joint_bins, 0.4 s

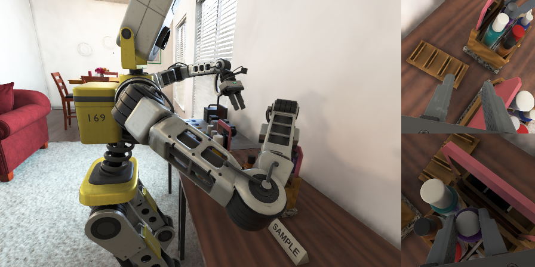R joints 55 46 -46 109 -106 78 -3, 494 -141 200, 35 46 -82, 80 -60 0, 27. L joints 106 52 -90 107 -71 63 -9, 470 111 311, 26 -53 -81, -90 -43 0, 35. Torso joints 402. Base. Camera 63 -665 473, 27 91 -33, 96 -27 5

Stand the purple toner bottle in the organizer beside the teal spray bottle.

128 128 128 128 128 128 128 88 128 128 128 128 128 128 128 81 128 128 128 128
